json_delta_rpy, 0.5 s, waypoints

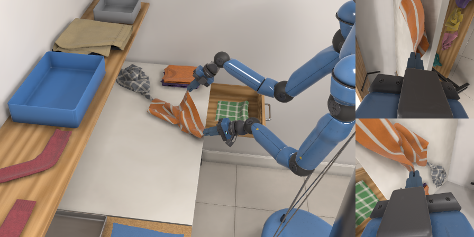R 721 -288 904, 62 12 -77, 76 15 63, 2. L 580 -89 819, 91 -3 -42, -42 1 -91, 2. Base. Camera 263 1408 2083, 23 -75 -62, -95 -31 2

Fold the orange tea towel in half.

{"right": {"position": {"x": -23.7, "y": 8.6, "z": 48.6}, "rotation": {"roll": 0.9, "pitch": -5.0, "yaw": 1.1}, "grip": 0.00}, "left": {"position": {"x": -1.4, "y": 24.3, "z": 73.7}, "rotation": {"roll": 0.1, "pitch": 2.1, "yaw": 0.8}, "grip": 0.00}, "base": {"forward": 0.4, "left": -0.9, "turn_left": 0.0}}
